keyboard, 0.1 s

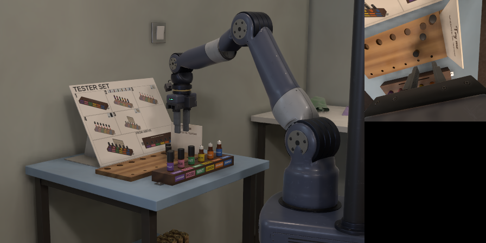R -2 321 1776, 0 100 0, 62 0 78, 36. Base. Camera 1240, 0 16 99, 100 0 0

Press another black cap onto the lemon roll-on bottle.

> a1 f11 w6
